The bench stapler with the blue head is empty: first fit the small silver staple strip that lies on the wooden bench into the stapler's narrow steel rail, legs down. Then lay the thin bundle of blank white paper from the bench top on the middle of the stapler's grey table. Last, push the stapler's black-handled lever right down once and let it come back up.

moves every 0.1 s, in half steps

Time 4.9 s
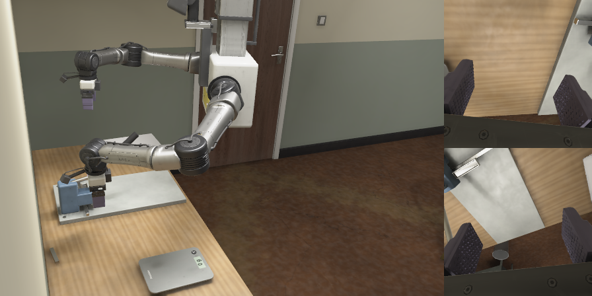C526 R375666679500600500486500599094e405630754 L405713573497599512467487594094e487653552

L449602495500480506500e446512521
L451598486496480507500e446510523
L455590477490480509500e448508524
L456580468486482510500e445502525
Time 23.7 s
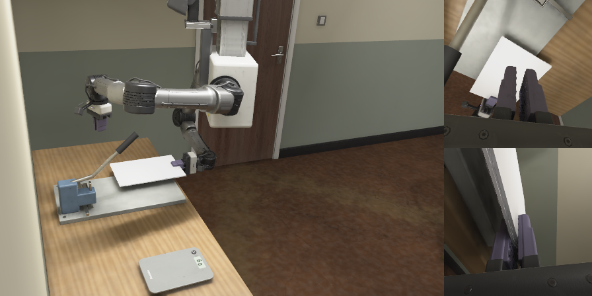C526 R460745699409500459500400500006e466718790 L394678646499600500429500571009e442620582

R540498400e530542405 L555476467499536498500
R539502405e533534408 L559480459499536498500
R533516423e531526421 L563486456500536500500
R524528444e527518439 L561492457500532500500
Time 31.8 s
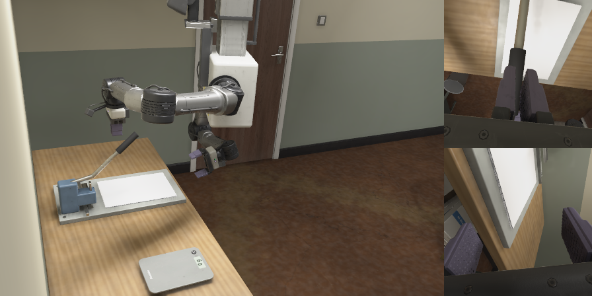C526 R484733683413531462471405488094e488729772 L411674631500600500461500592015e460619566

L481428493500500500540
L488450495498500501540
L493478498498500501540
L498494501500500500540
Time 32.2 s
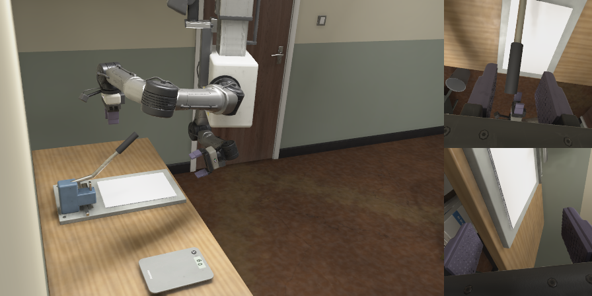C526 R484733683413531462471405488094e488728773 L408662630500600500461500592051e460615567

L500500500500500500540
L500500500500500500534
hold
L500502500
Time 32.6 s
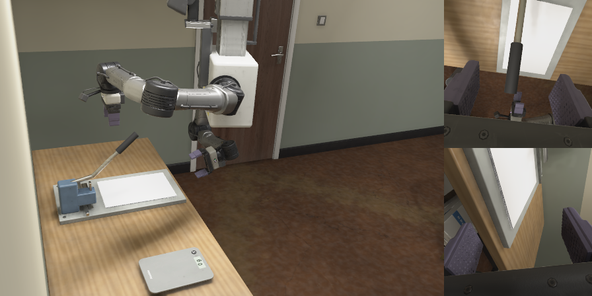C526 R484733683413531462471405488094e488728773 L408662630500600500461500592082e460615567

hold
hold
hold
hold
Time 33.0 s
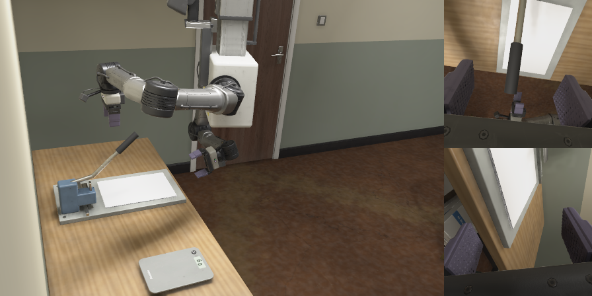C526 R484734683413531462471405488094e488728773 L408662630500600500461500592094e460615567

hold
hold
hold
hold
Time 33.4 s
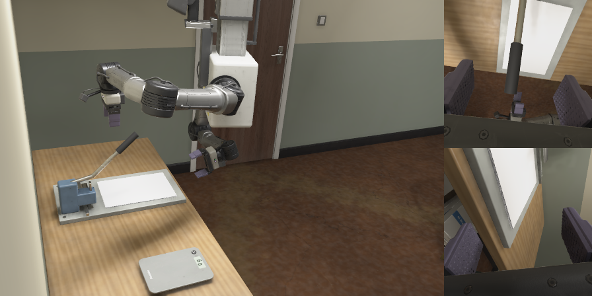C526 R484734683413531462471405488094e488728773 L408662630500600500461500592094e460615567

done
